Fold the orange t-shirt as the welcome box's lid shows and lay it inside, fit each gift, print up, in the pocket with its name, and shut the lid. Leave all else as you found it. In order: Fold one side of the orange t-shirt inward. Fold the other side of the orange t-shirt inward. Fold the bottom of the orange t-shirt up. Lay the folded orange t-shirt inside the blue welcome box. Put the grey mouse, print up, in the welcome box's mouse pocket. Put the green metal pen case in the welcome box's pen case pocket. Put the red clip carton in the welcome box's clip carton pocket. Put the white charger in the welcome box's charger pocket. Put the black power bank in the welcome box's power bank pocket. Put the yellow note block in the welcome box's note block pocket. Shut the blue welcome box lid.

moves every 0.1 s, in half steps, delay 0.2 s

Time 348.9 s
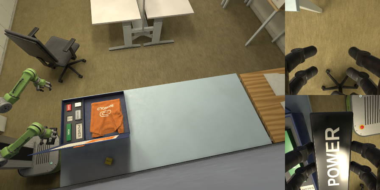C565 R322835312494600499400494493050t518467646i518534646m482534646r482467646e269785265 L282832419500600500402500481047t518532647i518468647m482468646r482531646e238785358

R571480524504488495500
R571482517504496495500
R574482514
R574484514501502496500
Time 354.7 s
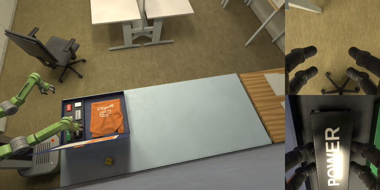C565 R365854325500600500402500482050t518467646i518534646m482533646r482467646e302777282 L282848419500600500402500481047t518532647i518468647m482468646r482531646e238802358

R495506496
R495506496
hold
L498498499
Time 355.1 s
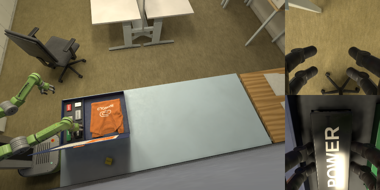C565 R365855325500600500402500481050t518467646i518533646m482533646r482467646e302777282 L282848419500600500402500481047t518532647i518468647m482468646r482531646e238802358

R497500497
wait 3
R497498495
hold
R498498493
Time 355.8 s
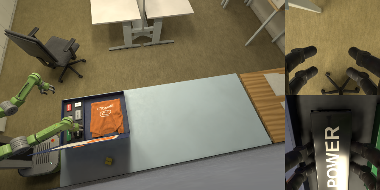C565 R365855325500600501402500481050t518467646i518533646m482533646r482467646e302777282 L282848419500600500402500481047t518532647i518468647m482468646r482531646e238802358

R498498496497500497500
R498500496
R497498497496500499500
R497498497
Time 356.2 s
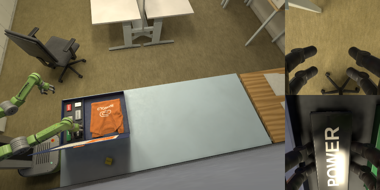C565 R365855325500600500402500481050t518467646i518533646m482533646r482467647e302777282 L282848419500600500402500481047t518532647i518468647m482468646r482531646e238802358

R497498497497500500500
hold
hold
R497500497t500508499i500488498m500488498r500512498
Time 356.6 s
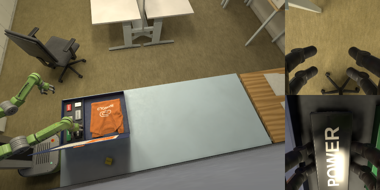C565 R365855325501600498402501481050t518467646i518533646m482533646r482467647e302777283 L282848419500600500402500481047t518532647i518468647m482468646r482531646e238802358

Rt500501500i500499500m500499500r500501500
Rt500499500i500501500m500501500r500499500
R494500498t500498500i500501500m500501500r500498500
Rt500498500i500501500m500501500r500497500
Rt500498500
